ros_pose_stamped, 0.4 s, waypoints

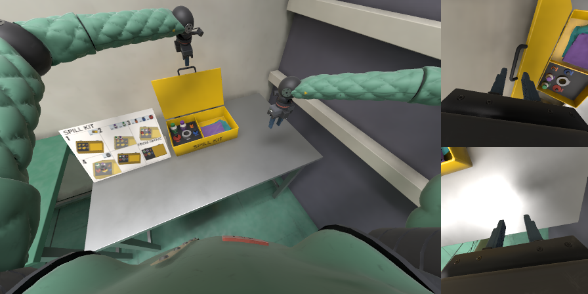R 680 -346 213, 0 0 -100, 30 -96 0, 40. L 1005 99 413, 44 13 -89, -85 -26 -46, 32. Base. Head -5 52. Camera 140 -10 756, 61 -5 -79, -9 -100 0
right_pose: {position: {x: 0.6795, y: -0.3455, z: 0.2134}, orientation: {x: -0.989, y: -0.150, z: -0.002, w: 0.001}}
right_gripper: {position: 0.0396}
left_pose: {position: {x: 1.0050, y: 0.0994, z: 0.4130}, orientation: {x: -0.780, y: 0.578, z: -0.143, w: 0.191}}
left_gripper: {position: 0.0319}
base: {forward: 0.0000, left: 0.0000, turn_left: 0.000}
head: {pan: -0.090, tilt: 0.905}

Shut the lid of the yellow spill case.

right_pose: {position: {x: 0.6810, y: -0.3453, z: 0.2123}, orientation: {x: -0.989, y: -0.150, z: 0.000, w: 0.001}}
left_pose: {position: {x: 1.0087, y: 0.1003, z: 0.4071}, orientation: {x: -0.781, y: 0.577, z: -0.143, w: 0.191}}
